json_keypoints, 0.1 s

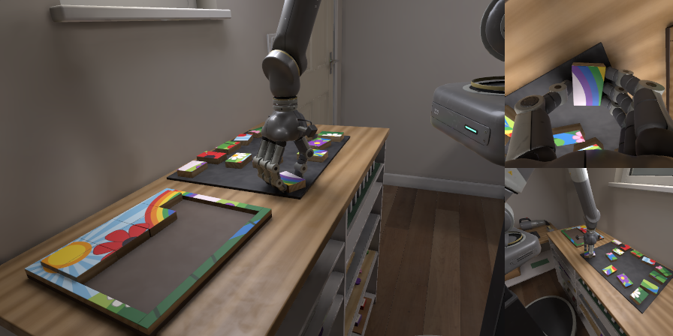R 449 -207 33, 3 2 -100, 81 59 3, 51, tips 0 -40 176, 30 34 179, 0 35 179, -30 34 179. Base. Camera 448 625 385, 10 -93 -36, -99 -7 -8
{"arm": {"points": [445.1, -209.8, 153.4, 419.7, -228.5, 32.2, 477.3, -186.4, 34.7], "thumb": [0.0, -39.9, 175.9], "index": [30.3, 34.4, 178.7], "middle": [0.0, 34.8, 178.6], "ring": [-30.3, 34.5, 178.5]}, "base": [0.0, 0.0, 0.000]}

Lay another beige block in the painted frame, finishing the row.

{"arm": {"points": [445.1, -209.8, 153.4, 426.9, -223.3, 32.6, 470.1, -191.7, 34.4], "thumb": [0.0, -14.9, 168.9], "index": [30.3, 22.4, 175.7], "middle": [0.0, 21.8, 175.6], "ring": [-30.3, 24.5, 175.5]}}
